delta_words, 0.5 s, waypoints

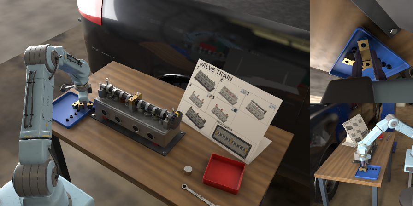R -349 989 1192, 1 100 0, 24 0 -97, 19. Base. Camera 1030, 0 64 77, 100 0 0

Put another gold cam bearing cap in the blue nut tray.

R left 3 down 9 near 1 tipaway 0 open 15 B500500500
